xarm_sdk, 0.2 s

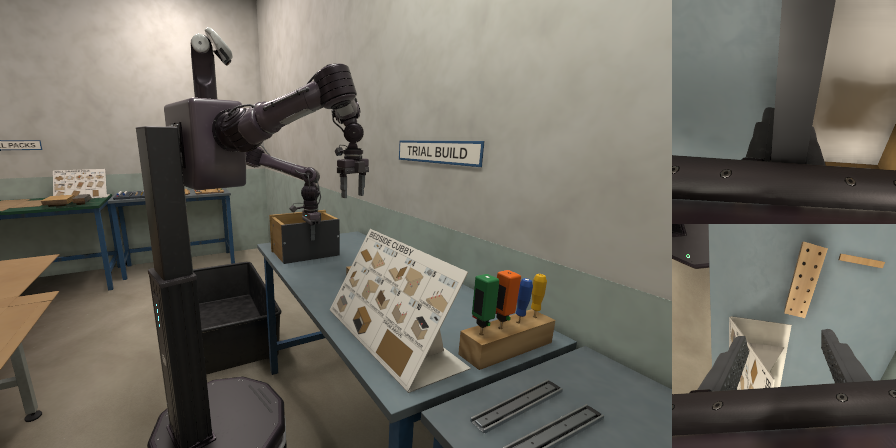R 445 -294 365, 0 0 -100, 100 -1 0, 70. L 516 65 111, 0 0 -100, 27 96 0, 16. Base. Camera -373 -1185 556, 62 75 -24, 77 -64 0
right.set_servo_cartesian([444.6, -294.4, 365.4, -180.0, 0.0, 89.6])
right.set_gripper_position(539)
left.set_servo_cartesian([516.3, 64.7, 110.6, -179.8, 0.3, 164.6])
left.set_gripper_position(122)
base.move(0.0, 0.0, 0.0)

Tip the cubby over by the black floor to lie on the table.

right.set_servo_cartesian([443.5, -294.7, 365.9, -180.0, 0.0, 89.5])
left.set_servo_cartesian([514.9, 64.7, 115.8, -182.4, 0.2, 164.6])
left.set_gripper_position(3)
base.move(-0.1, 0.2, 0.0)
